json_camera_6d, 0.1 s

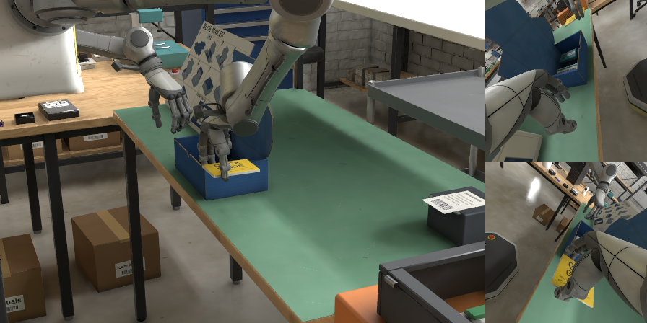R -59 14 1639, 1 94 34, -38 -31 87, 69, tips 11 7 134, 25 92 136, 7 93 135, -11 47 60. L -202 -98 2044, 2 94 35, -78 -20 59, 49, tips 13 -18 134, 25 -83 135, 7 -83 135, -11 -84 131. Base. Camera 1477, -2 -94 -35
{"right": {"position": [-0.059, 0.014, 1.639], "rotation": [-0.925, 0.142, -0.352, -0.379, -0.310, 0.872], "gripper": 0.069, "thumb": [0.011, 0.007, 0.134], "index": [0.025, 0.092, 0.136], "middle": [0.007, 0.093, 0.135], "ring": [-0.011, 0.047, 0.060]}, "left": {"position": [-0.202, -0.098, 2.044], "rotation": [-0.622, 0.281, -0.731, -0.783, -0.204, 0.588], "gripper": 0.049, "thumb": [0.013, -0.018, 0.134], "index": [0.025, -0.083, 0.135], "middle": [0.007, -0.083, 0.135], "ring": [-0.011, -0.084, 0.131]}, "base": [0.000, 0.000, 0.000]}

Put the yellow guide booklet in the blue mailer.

{"right": {"position": [-0.066, -0.005, 1.688], "rotation": [-0.925, 0.147, -0.350, -0.379, -0.317, 0.869], "gripper": 0.054, "thumb": [0.010, 0.022, 0.133], "index": [0.025, 0.085, 0.136], "middle": [0.006, 0.085, 0.134], "ring": [-0.011, 0.047, 0.060]}, "left": {"position": [-0.202, -0.098, 2.044], "rotation": [-0.622, 0.281, -0.731, -0.783, -0.204, 0.588], "gripper": 0.049, "thumb": [0.014, -0.018, 0.134], "index": [0.025, -0.083, 0.135], "middle": [0.006, -0.083, 0.135], "ring": [-0.011, -0.084, 0.131]}, "base": [0.000, 0.000, 0.000]}
